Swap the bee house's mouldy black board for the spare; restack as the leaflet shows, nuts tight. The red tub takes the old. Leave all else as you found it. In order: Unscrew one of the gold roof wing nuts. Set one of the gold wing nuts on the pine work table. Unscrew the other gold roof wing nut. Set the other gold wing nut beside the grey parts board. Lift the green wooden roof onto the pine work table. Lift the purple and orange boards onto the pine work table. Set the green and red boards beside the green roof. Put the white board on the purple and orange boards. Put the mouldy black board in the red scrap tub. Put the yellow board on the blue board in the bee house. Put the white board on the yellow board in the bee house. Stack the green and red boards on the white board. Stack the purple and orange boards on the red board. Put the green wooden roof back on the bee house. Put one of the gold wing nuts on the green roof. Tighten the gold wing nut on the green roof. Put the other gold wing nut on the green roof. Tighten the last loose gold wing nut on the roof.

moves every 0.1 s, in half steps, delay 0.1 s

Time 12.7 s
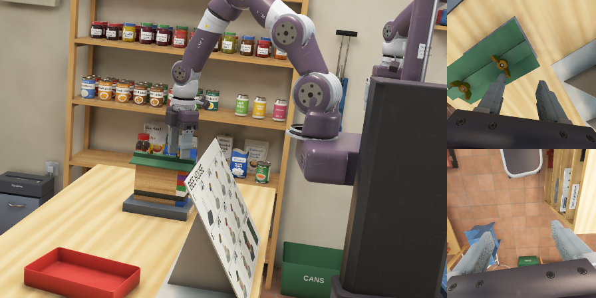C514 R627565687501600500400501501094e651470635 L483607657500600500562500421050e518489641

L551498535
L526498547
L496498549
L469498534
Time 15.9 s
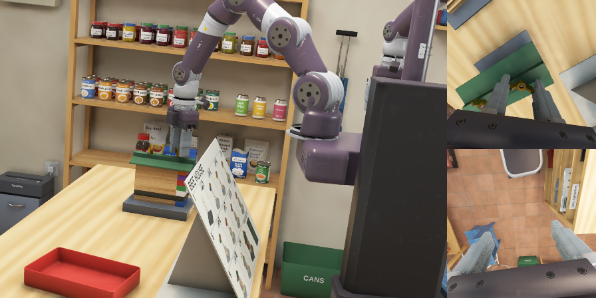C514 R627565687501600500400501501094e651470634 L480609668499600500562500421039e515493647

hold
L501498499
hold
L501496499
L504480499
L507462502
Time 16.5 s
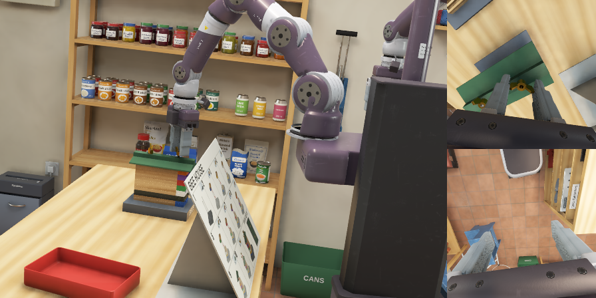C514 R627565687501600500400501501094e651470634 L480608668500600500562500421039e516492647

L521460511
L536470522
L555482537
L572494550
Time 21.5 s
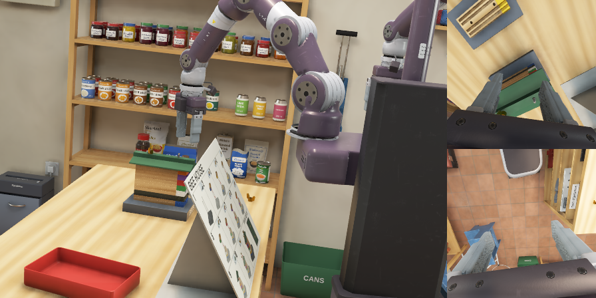C514 R627565687500600500400500501094e651470634 L479601681501600501562500421061e516494651

L408500451
L430500464
L454500476
L478500488
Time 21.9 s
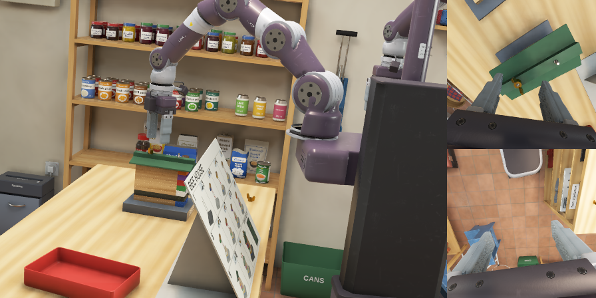C514 R627565687500600500400500501094e651470634 L461602673501600500561499421061e508500647

L495498494
hold
hold
L499500484500500500490
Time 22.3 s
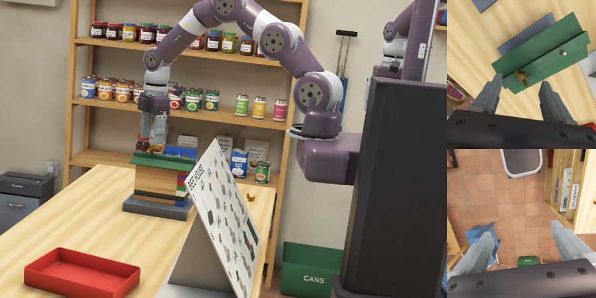C514 R627565687500600500400500501094e651470634 L460602672500600500561500421061e508500647

L497502470
L498504459
L499506457
L500510465
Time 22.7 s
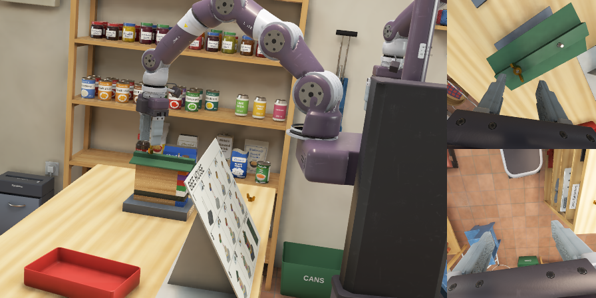C514 R627565687501600500400501501094e651470634 L459603666500600500562500421051e507499643

L501516477
L501520489
L506520495
L523512490
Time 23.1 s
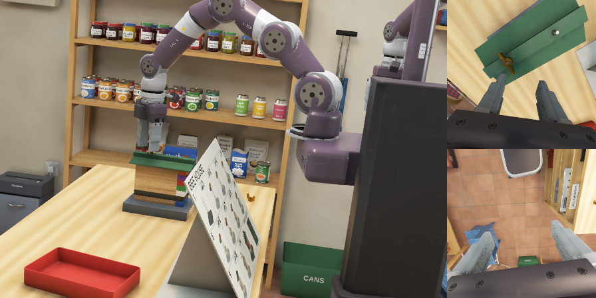C514 R627565687500600500400500501094e651470634 L458607662500600500561500421051e505501642

L542504487
L555498501
L558496523500500500500
L545496541
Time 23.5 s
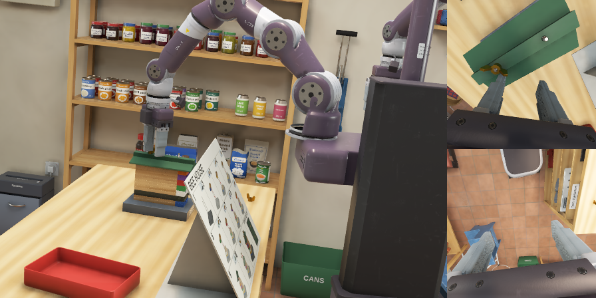C514 R627565687501600500400501501094e651470634 L466608662500600500562500421051e509497643

L521496551
L489498545
L463498531
L450498505
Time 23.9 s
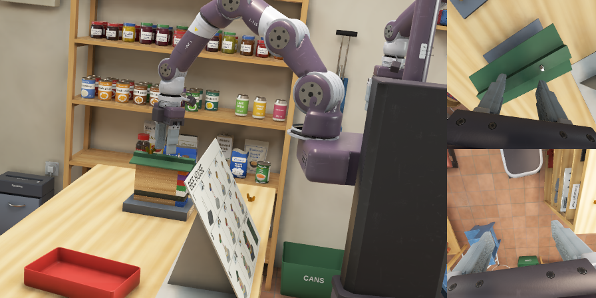C514 R627565687500600500400500501094e651470634 L468608671500600499562499421050e509500648

L450498478
L461498457
L476496446
L508496449
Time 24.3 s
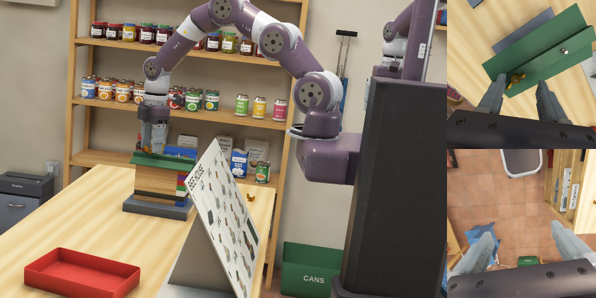C514 R627565687501600500400501501094e651470634 L459608666500600500562500421051e505502644

L536496462
L552498489
L556498517
L548498538
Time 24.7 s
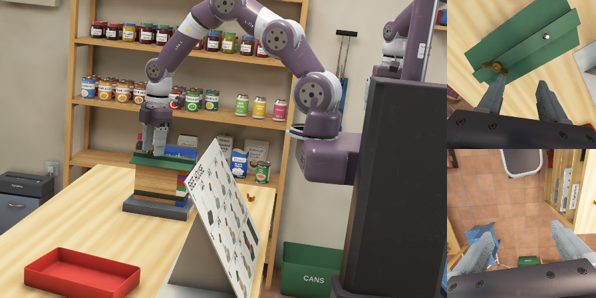C514 R627565687501600500400501501094e651470634 L465608661499600500562500421051e509497643

L534496547
L505498547
L474498540
L454498515
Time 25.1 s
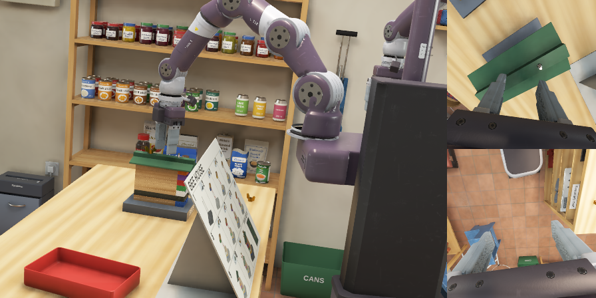C514 R627565687500600500400500500094e651470634 L469608670500600499562499421050e510499648

L447498486
L452498462
L466496450
L497496449
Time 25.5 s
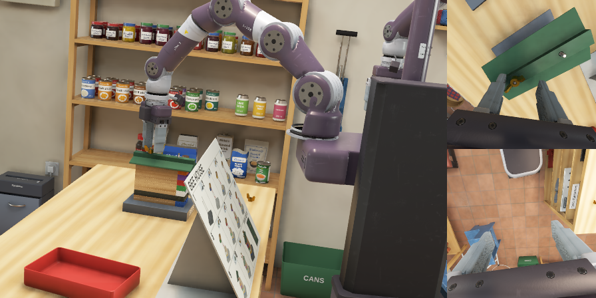C514 R627565687501600500400501501094e651470634 L459608667500600500562500421051e505502644

L526496455
L548496478
L556498506
L554498530
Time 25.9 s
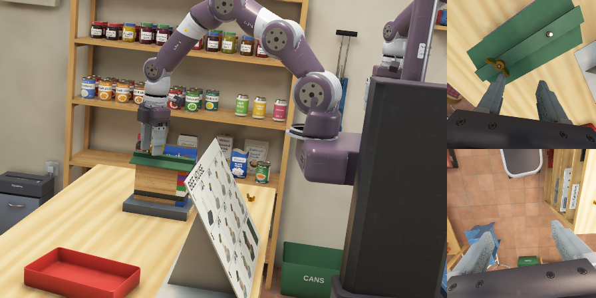C514 R627565687501600500400501501094e651470634 L464608661499600500562501421051e509498642

L545498541
L516496550
L483496547
L459498523
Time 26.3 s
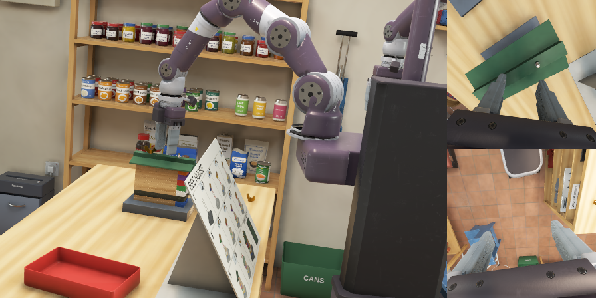C514 R627565687500600500400500500094e651470634 L470607669500600499562500421050e510498647

L451498496
L449498473
L457498458
L486498448
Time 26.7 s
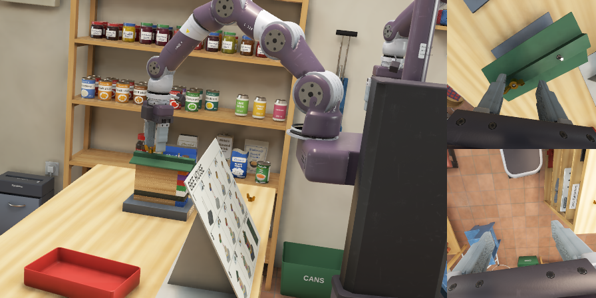C514 R627565687500600500400500501094e651470634 L460608668500600500562499421051e505503645

L515496448
L541496468
L554496494
Re500502500 L557496519e518476516
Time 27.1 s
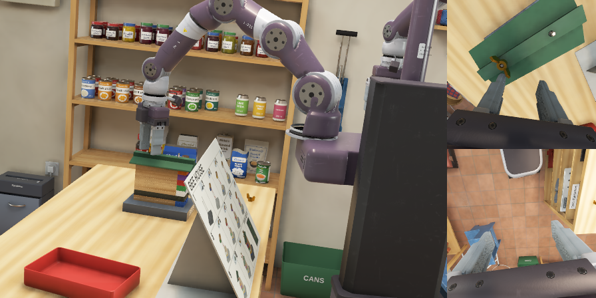C514 R627565687501600500400501501094e651470634 L463607661500600500562500421051e508498642

L551498535
L526498547
L496498549
L467498532
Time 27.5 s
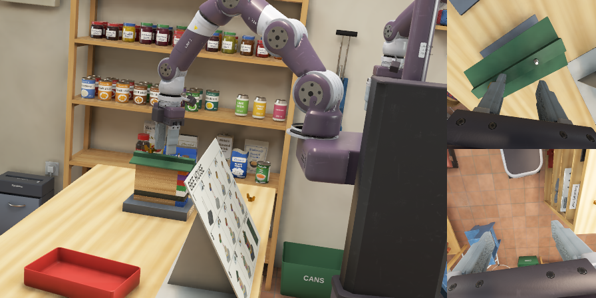C514 R627565687500600500400500501094e651470634 L470607668500600499562500421050e510497647

L453498510
L447498486
L452498465
L474496451
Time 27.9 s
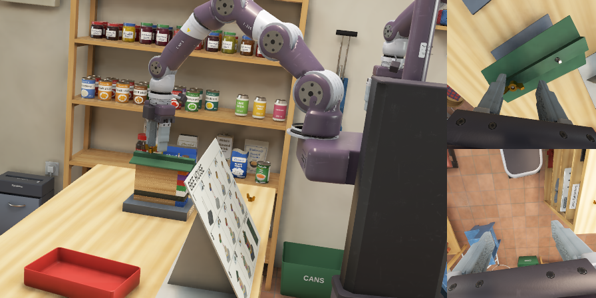C514 R627565687500600500400500501094e651470634 L461607670500600499562499421051e505502646

L503496446
L532496461
L551498481
L558498507
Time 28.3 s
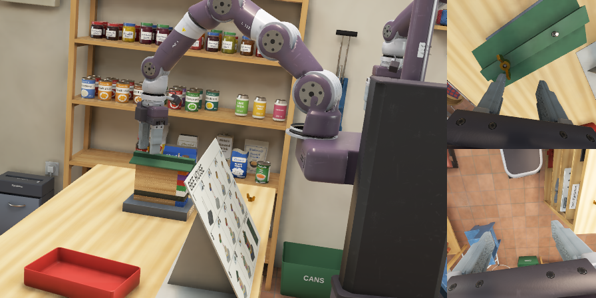C514 R627565687501600500400501501094e651470634 L462607661500600500562500421051e507497642

L550498528
L529498544
L507498550
L481498539
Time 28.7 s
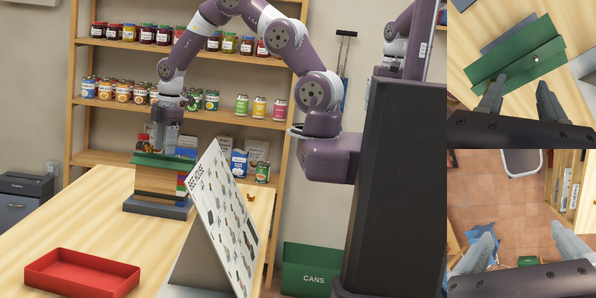C514 R627565687500600500400500501094e651470634 L470607667499600500562500421051e510497647

L462498524
L468500518
L481504517
L481506503
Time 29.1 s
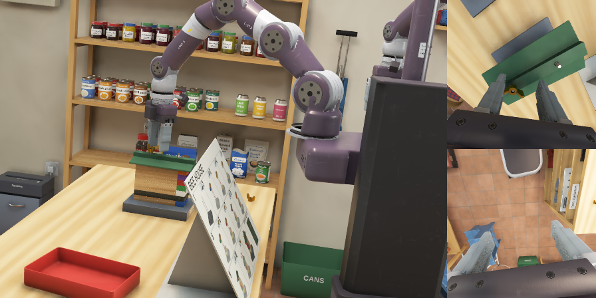C514 R627565687501600500400501501094e651470634 L463607673500600499562499421051e507501649

L475508485
L484506482
hold
L502498496
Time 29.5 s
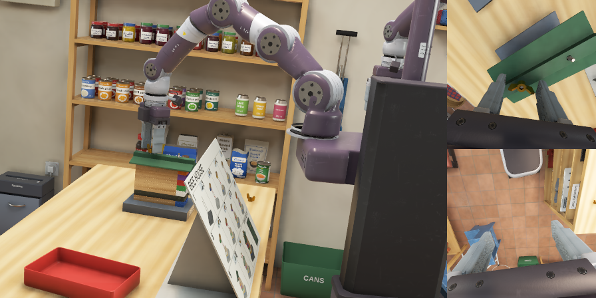C514 R627565687500600500400500501094e651470634 L460609672500600500562500421051e505504648

hold
L501498499500500500480
L501498499
hold
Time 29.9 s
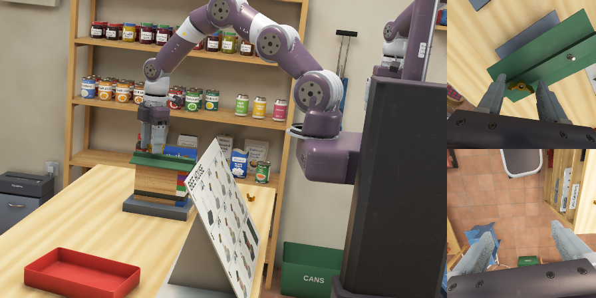C514 R627565687500600500400500501094e651470634 L460609672500600500562500421039e505504648

L503496497501500501500
hold
L501494499
L501492499
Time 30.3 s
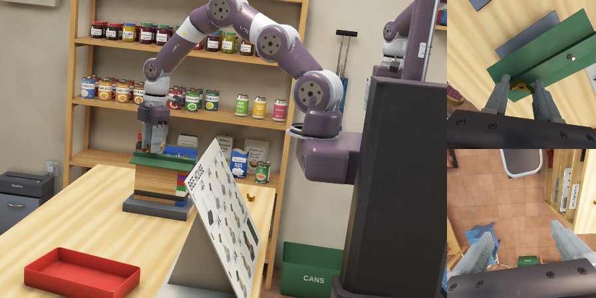C514 R627565687501600500400501501094e651470634 L460609672500600500562500421039e505503648

hold
hold
hold
L504478499
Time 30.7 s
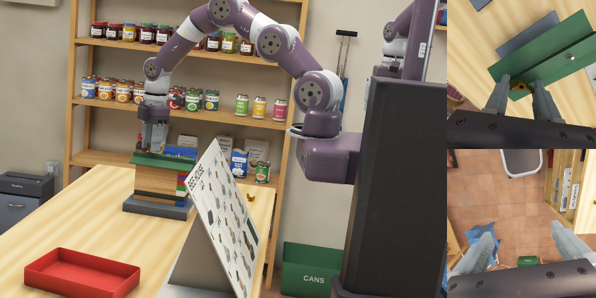C514 R627565687501600500400501501094e651470634 L460609672500600500562500421039e505503648

L507462502
L521458508
L540468518
L561482531
